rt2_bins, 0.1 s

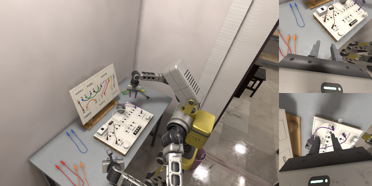R 513 -169 1002, 0 4 -100, -88 -48 -2, 36. L 308 399 1019, 48 -57 -66, -77 -64 0, 36. Base. Camera 10 828 1960, 32 -71 -63, -86 -49 12

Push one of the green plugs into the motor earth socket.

0 134 119 126 142 133 107 172 128 128 128 128 128 128 172 128 128 128
